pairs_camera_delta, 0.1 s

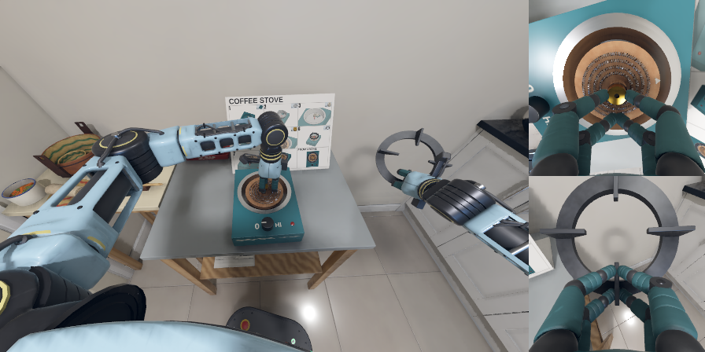R 438 11 540, 32 -18 93, 92 29 -26, 0, tips 19 -7 131, 19 7 130, -19 8 130, -19 -7 130. L 18 35 591, 0 67 74, 16 -73 66, 17, tips 18 17 130, 19 -17 130, -19 -5 130, -19 5 130. Base. Head 14 48. Camera 559, 0 -67 -75

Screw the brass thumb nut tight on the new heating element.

R: position x=-1 y=-1 z=-1 rotation rx=+0.4 ry=+0.1 rz=-0.1 grip=+1 thumb thumb_x=+0 thumb_y=+31 thumb_z=-22 index index_x=-1 index_y=-42 index_z=-39 middle middle_x=-1 middle_y=-43 middle_z=-42 ring ring_x=+0 ring_y=+43 ring_z=-42 | L: position x=-6 y=+8 z=-8 rotation rx=+0.3 ry=+25.0 rz=+28.0 grip=-15 thumb thumb_x=+0 thumb_y=-24 thumb_z=-12 index index_x=+0 index_y=+36 index_z=-22 middle middle_x=+0 middle_y=+32 middle_z=-24 ring ring_x=+0 ring_y=-32 ring_z=-25
